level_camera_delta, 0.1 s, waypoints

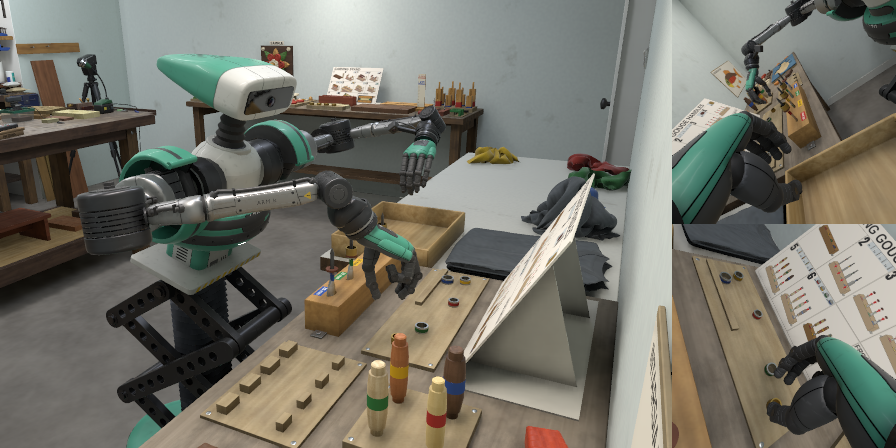R 91 430 916, 0 100 1, 97 0 22, 29, tips 15 25 125, 24 69 126, 6 69 126, -10 40 66, -21 39 59. L 182 375 1400, -13 94 -32, 35 34 87, 34, tips 15 -22 125, 21 -71 125, 4 -71 126, -12 -72 122, -27 -74 109. Base. Camera 524, 0 32 95, 100 0 0

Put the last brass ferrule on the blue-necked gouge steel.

R514537468500500498501t500501500i500500500m500500500r500500500l499500500 L500500500500499500499t500500500i500500500m500500500l500499500 B500500500
